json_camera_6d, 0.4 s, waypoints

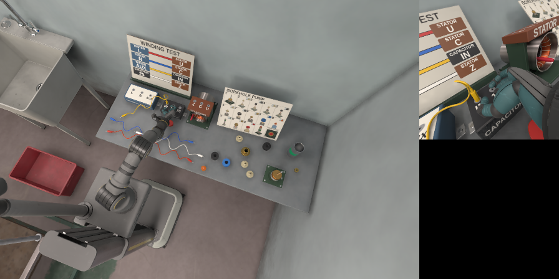R -261 -209 1481, -32 -68 66, 94 -31 13, 14, tips 14 21 90, 14 58 91, 5 36 61. Base. Camera 1416, 2 -31 -95
{"arm": {"position": [-0.261, -0.209, 1.481], "rotation": [-0.113, -0.661, -0.742, 0.942, -0.309, 0.132], "gripper": 0.014, "thumb": [0.014, 0.021, 0.090], "index": [0.014, 0.058, 0.091], "middle": [0.005, 0.036, 0.061]}, "base": [0.000, 0.000, 0.000]}

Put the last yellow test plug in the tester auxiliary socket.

{"arm": {"position": [-0.260, -0.206, 1.476], "rotation": [-0.112, -0.662, -0.741, 0.942, -0.309, 0.134], "gripper": 0.014, "thumb": [0.014, 0.020, 0.091], "index": [0.014, 0.059, 0.091], "middle": [0.005, 0.036, 0.061]}, "base": [0.000, 0.001, 0.000]}
